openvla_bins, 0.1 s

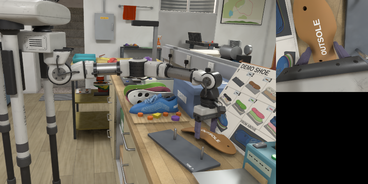R 276 170 960, -3 96 27, -87 11 -48, 75. Base. Camera 445, 4 -96 -27

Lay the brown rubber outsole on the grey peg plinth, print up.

122 121 122 128 128 128 173 128 128 128
